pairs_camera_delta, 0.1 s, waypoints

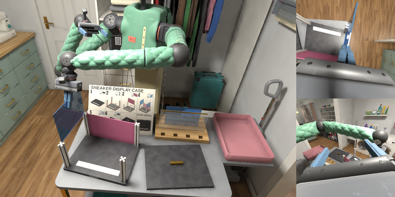R -283 -350 1062, 57 56 -60, -78 15 -61, 110. L -382 30 932, -14 96 24, -97 -18 16, 4. Base. Camera 1767, 5 -80 -59

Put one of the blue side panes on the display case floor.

R: position x=-1 y=+0 z=+0 rotation rx=+0.0 ry=-0.1 rz=+0.1 | L: position x=+0 y=+2 z=+0 grip=-4 | base forward=+0 left=+0 turn_left=+0.0
